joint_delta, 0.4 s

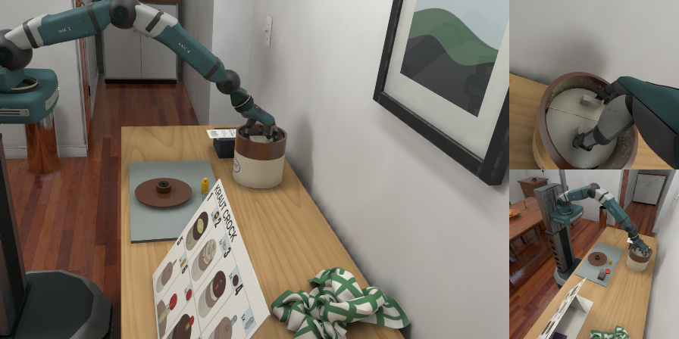R joints 5 62 66 14 16, 801 -35 143, 6 16 -98, 95 -30 0, 52, tips 15 0 124, 15 91 126, 6 45 64. Torso joints 743. Base. Camera 463 -1438 775, 20 87 -46, 98 -18 8

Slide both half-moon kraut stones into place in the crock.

R501492503505501508t500496500i500505500m500500500 B500500500
